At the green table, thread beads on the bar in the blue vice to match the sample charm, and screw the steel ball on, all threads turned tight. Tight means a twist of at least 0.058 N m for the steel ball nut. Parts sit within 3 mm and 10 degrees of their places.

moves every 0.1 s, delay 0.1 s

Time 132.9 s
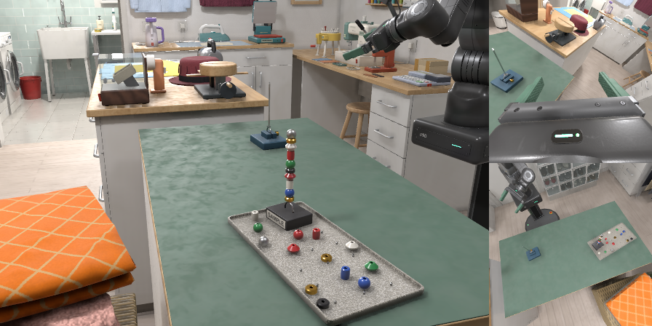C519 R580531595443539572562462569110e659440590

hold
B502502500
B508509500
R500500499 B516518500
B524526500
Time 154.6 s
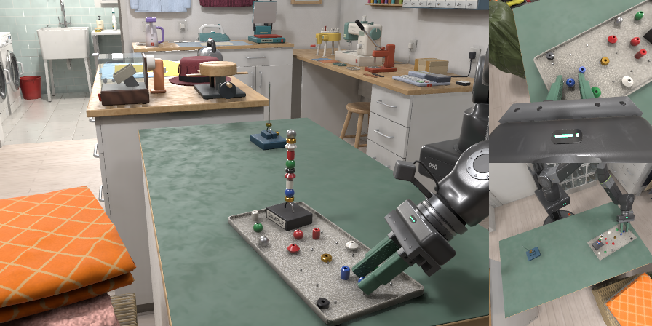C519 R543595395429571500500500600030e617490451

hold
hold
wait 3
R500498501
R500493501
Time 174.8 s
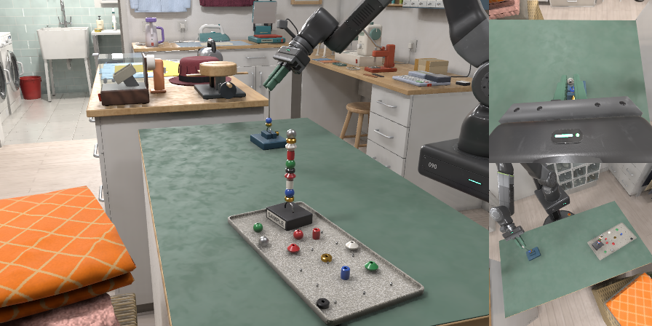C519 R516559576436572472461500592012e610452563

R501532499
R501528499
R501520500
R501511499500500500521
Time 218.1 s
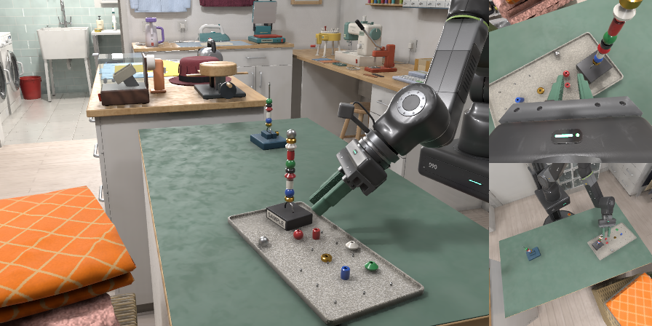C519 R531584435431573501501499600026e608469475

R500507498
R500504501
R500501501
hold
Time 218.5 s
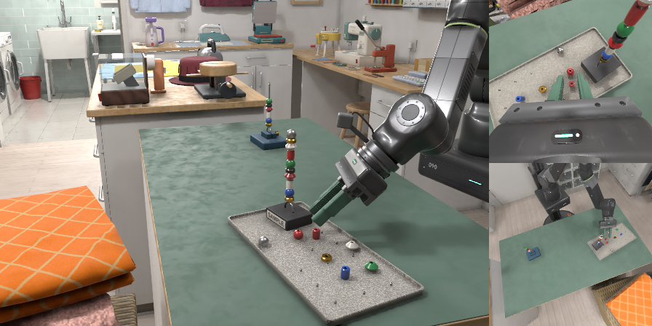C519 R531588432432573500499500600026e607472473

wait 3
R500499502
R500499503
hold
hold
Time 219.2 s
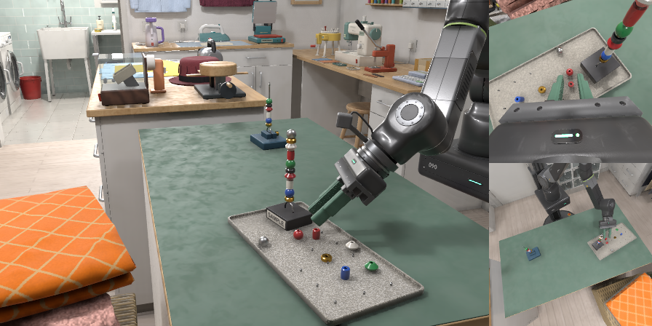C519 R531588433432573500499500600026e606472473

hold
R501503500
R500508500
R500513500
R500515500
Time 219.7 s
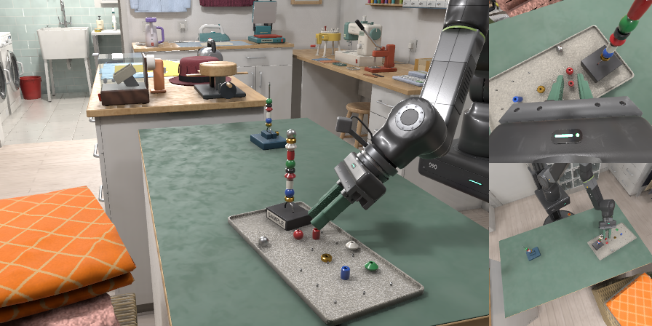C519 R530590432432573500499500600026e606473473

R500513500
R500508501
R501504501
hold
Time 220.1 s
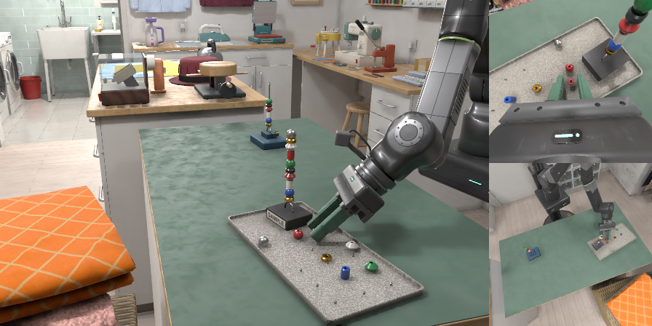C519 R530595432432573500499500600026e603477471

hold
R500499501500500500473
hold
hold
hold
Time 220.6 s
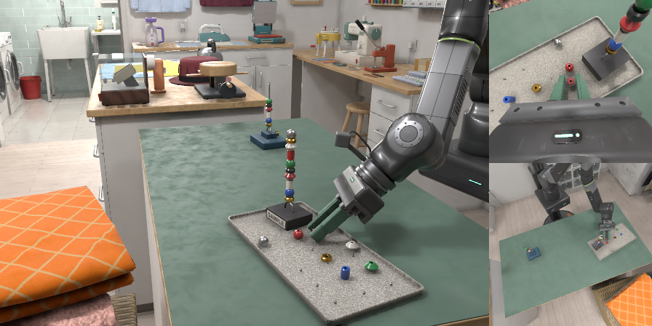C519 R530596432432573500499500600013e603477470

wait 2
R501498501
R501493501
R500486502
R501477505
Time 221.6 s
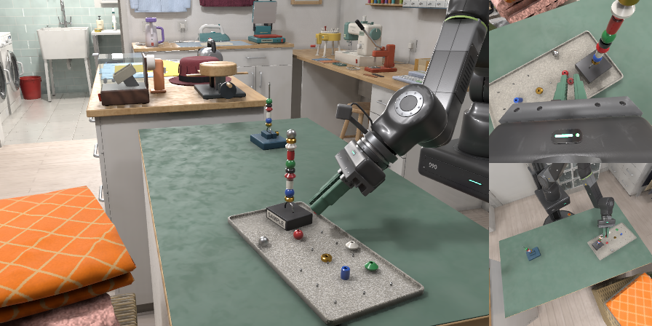C519 R531583438432573502503500600012e608468477

R505479553500510500500
R505481554500510500500
R504482554501510500500
R503482554501510500500
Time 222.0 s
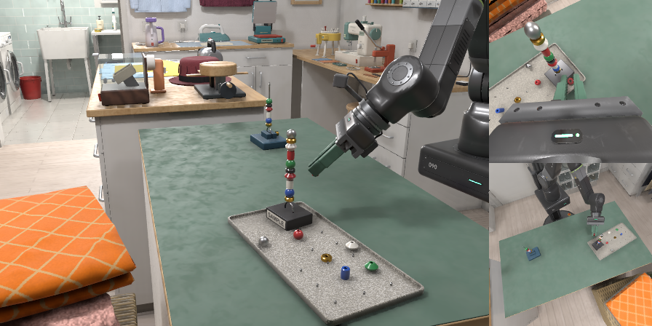C519 R533575460433573511517501599012e612458490

R502482553500510500500
R501483554500510500500
R500483554501510500500
R500484554501510500500
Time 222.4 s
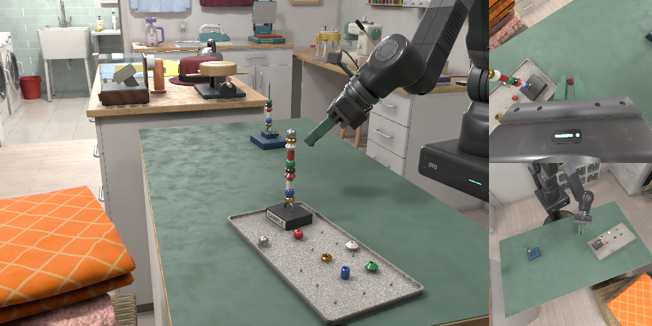C519 R533567484435573521531500595012e615451502

R499484554500511500500
R498485554500511500500
R497485554501510501500
R496486554501510501500
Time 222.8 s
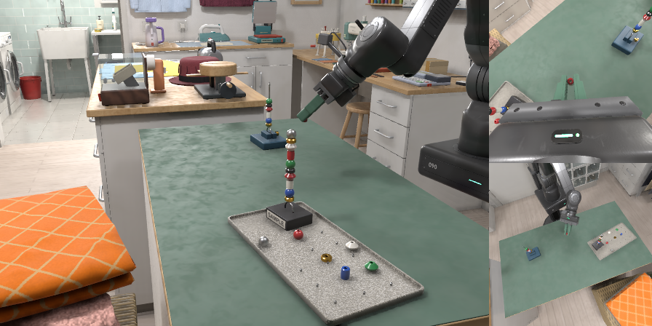C519 R532560507440573531545500589012e619446513

R495487554500511500500
R494487554500511500500
R494488553501511500500
R492488553501511500500
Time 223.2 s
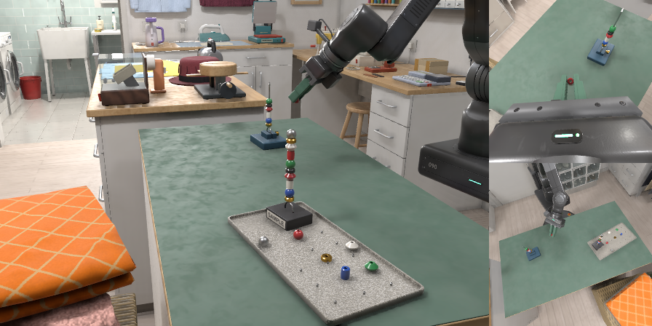C519 R530555531445573540559500581012e621444522

R491488553500511500500
R490489553500510501500
R490490552501510501500
R490492547501509500500
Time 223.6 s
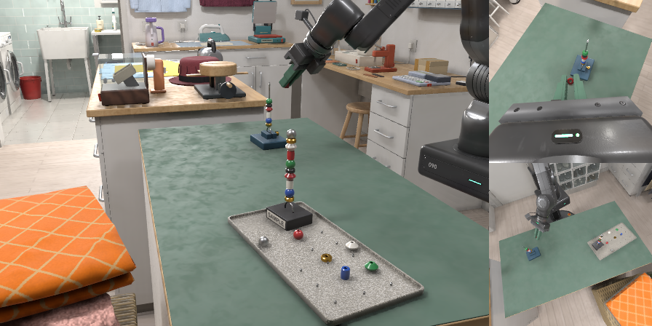C519 R526550555452574548571501570012e619444529

R490495539501508500500
R491498527501505500500
R492499516
R495500509
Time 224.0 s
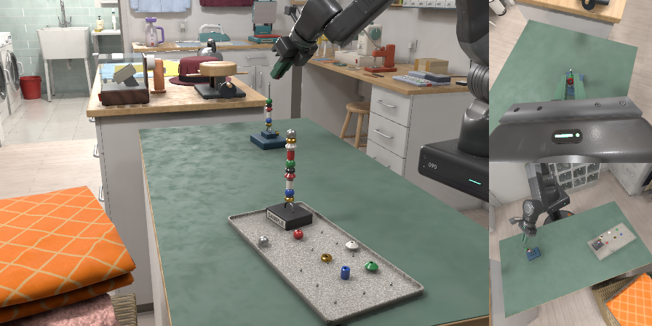C519 R521548572458573553578500562012e614446534

R498500504
hold
hold
hold
hold
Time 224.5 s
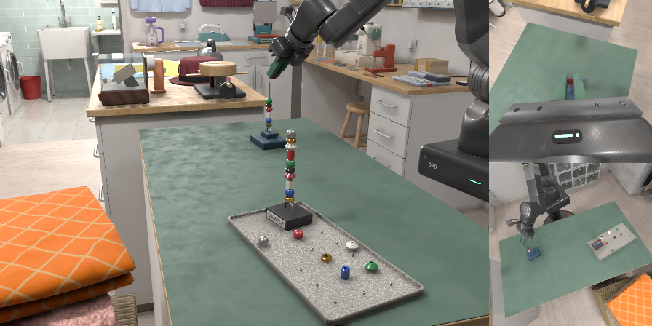C519 R519548575458573554578500562012e613447535

hold
R501500498
hold
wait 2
R498499504
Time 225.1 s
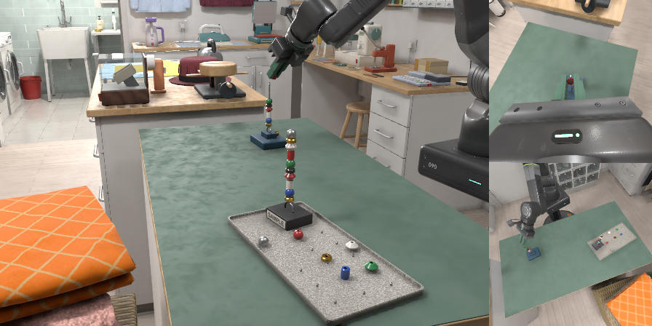C519 R519548574458573554578500562012e613447535

R495500509
R494502509
R496503507
R498505503
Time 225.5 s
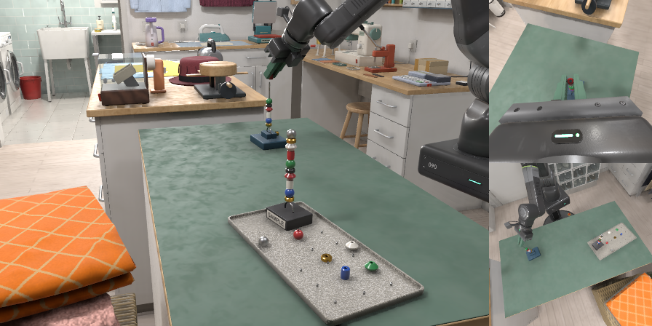C519 R517549578458573554578500562012e611448536

R500507500
R501510499
R502513499
R501518500
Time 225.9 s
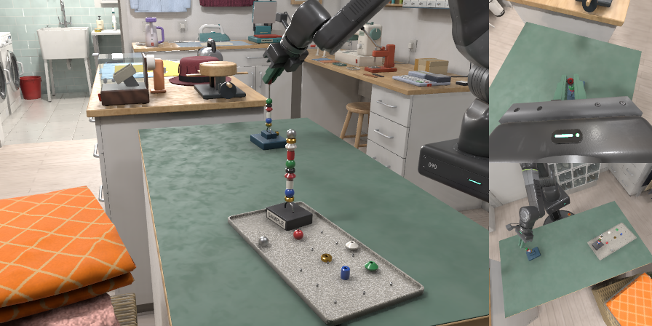C519 R517553578458573554578500562012e608449537

R501521500
R501519500
R501512500500500500521
R501505499
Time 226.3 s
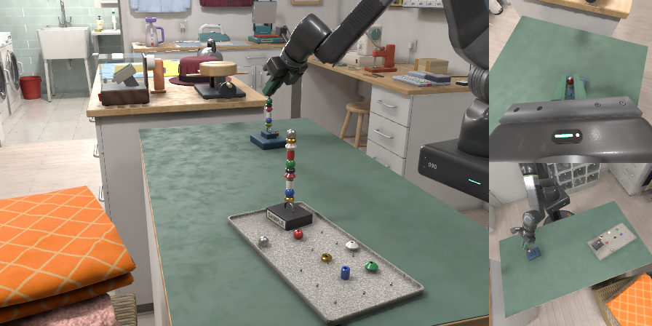C519 R516562578458573554579499562012e603452538

hold
hold
hold
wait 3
R505497495
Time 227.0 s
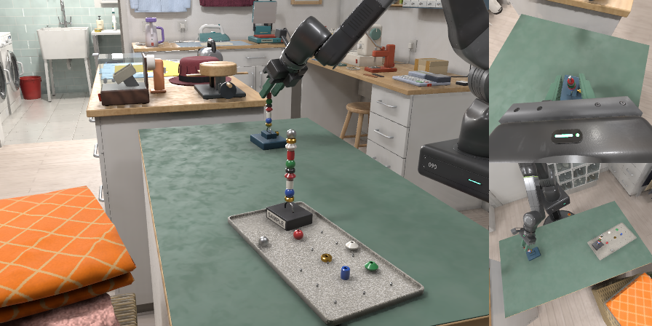C519 R516563578458573554579499562033e602453538

R510495489
R516492479
R519492469500498500500
R516498457500494501500
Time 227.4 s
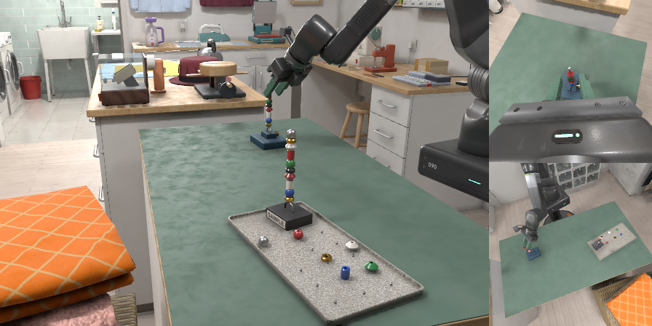C519 R520561573458573554579499562033e605451536

R511505449500491500500
R509508446500489499500
R508509445499489500500
R507509444499488500500
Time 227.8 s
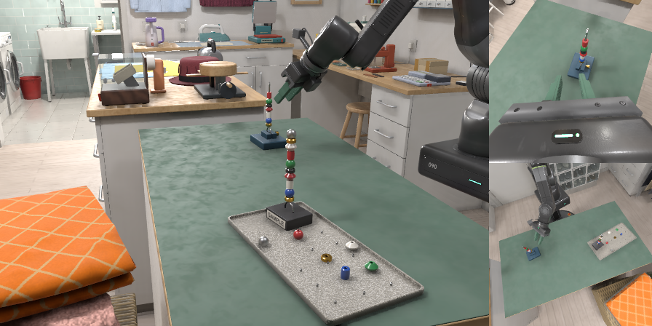C519 R526562552452573549570499571033e610448528

R507510444500488500500
R507510444500488500500
R508510444499488500500
R508510444499488500500
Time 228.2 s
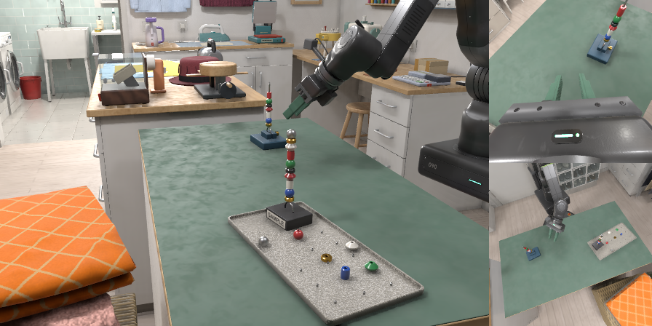C519 R529566528444573540557499582033e611449519

R508510444499488499500
R507510444499488499500
R507509444499488500500
R508509444500488500500
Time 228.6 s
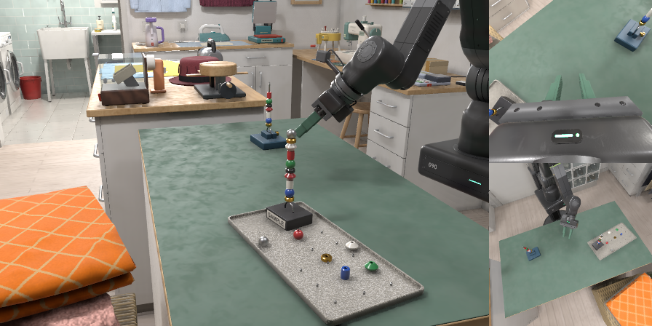C519 R532570503438573528541500591033e611451509

R508509444500488500500
R508510444499488500500
R508509444499488500500
R508509445500488500500
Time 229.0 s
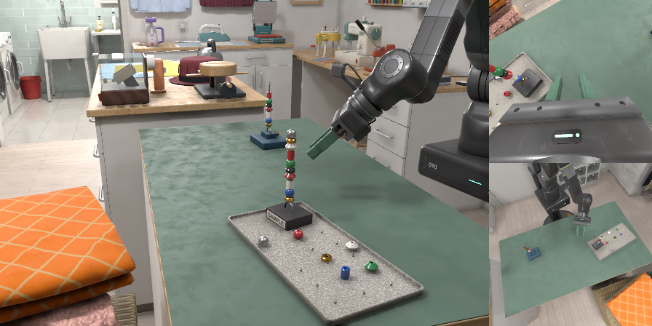C519 R536575478434573517525500597033e611455498

R508509445500488500500
R509509444499488499500
R509509444499488499500
R509509445499488500500
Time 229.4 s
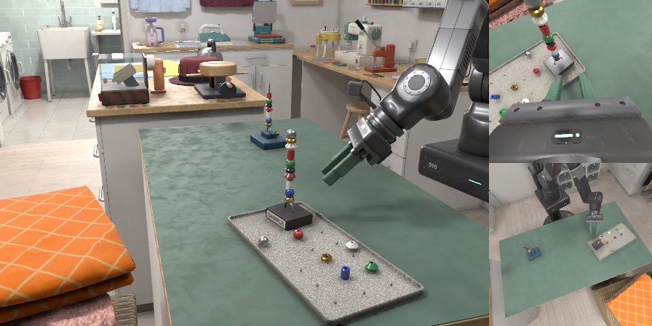C519 R539579456432573507509499600033e612460486

R509508447499488500500
R508508452500489500500
R506508460500491500500
R504508475499494500500
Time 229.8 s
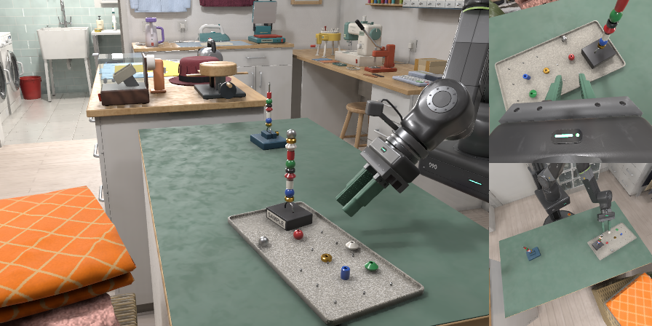C519 R543583430433574493490499599033e614466475

R502509489
R501507496
R501505499
R501501501500499500500
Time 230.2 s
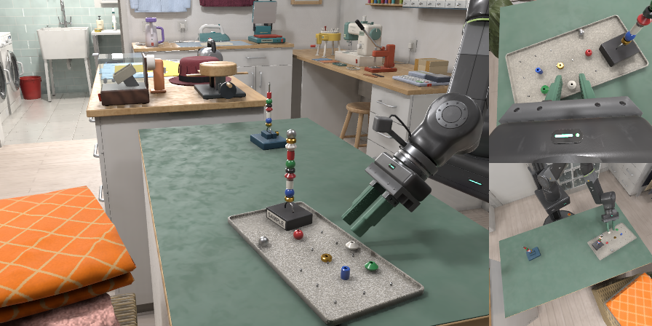C519 R544587422433574490484500599033e613470471

hold
hold
hold
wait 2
R500499503
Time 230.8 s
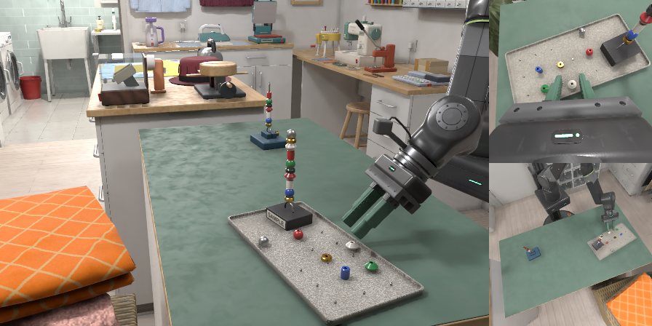C519 R545588422433574489484500599033e613470471

hold
hold
R500499501
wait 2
R500503501
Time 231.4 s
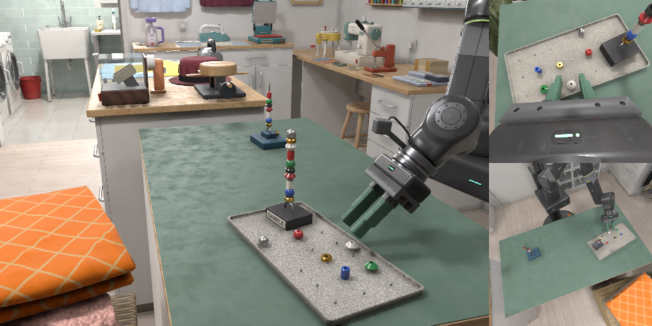C519 R544588423433574489484500599033e613470471

R500508501
R499513501
R499515501
R500512501
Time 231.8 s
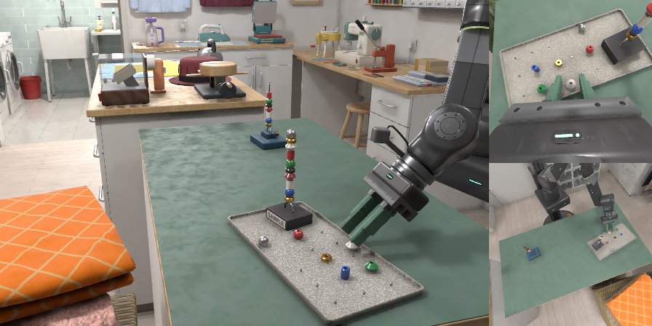C519 R544593423433574489484500599033e611472470

R500508501
R500504501
hold
R501499501
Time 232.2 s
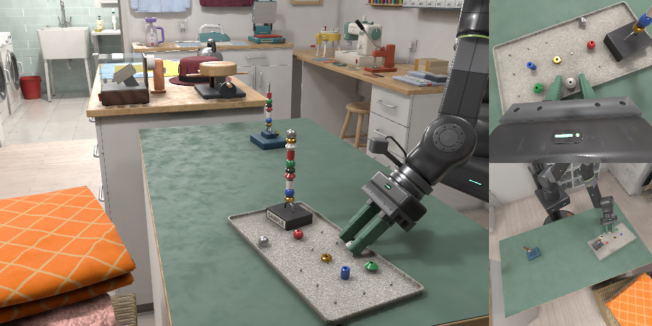C519 R544596422433574489484500599033e609475468

R501499501500500500467
hold
hold
hold
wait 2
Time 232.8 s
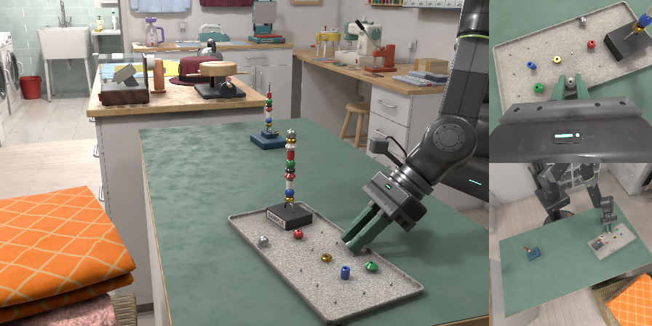C519 R544596422433574489484500599019e609475468

R500498501
R500493501
R501487502
R500477505500501500500
R499471511500502500500
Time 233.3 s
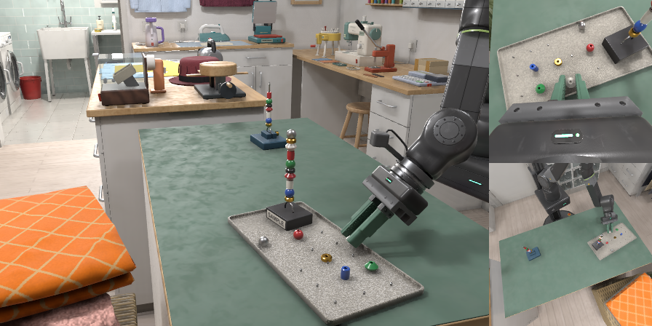C519 R544592423433574489484500599019e610473469

R497474527500506500500
R494480543500509501500
R492484551500510500500
R492486554500511500500
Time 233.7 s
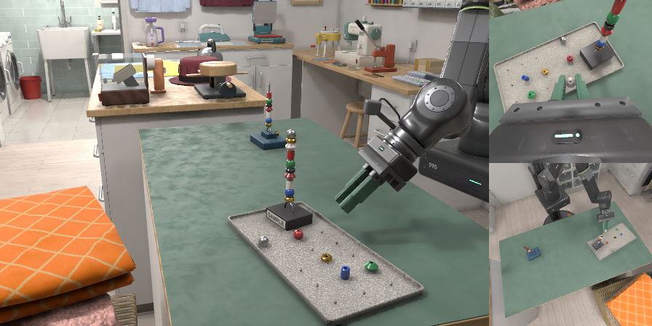C519 R542582436432573496493500600019e613465477

R492487554500512500500
R493486554500511500500
R493486554500511500500
R493486554500511500500
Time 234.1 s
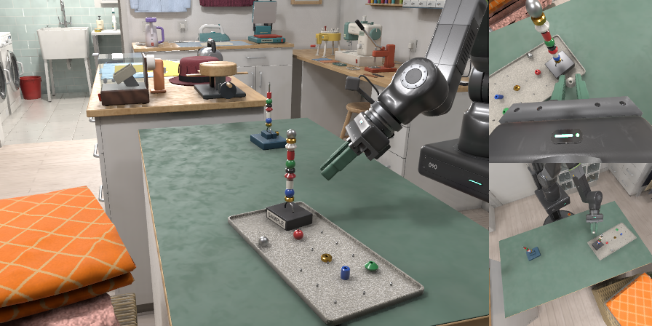C519 R538576460433574506510500600019e613458489

R493486553501511500500
R493486553501511500500
R494486553500512500500
R493486553500511501500
